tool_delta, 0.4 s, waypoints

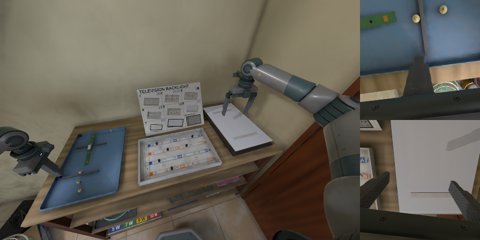R 328 437 572, 0 100 0, 99 0 14, 128. L -585 576 268, 0 100 0, 25 0 -97, 0. Base. Camera 611, 0 66 75, 100 0 0

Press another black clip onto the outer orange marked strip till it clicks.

R500500500500500500500 L502500505 B500500500
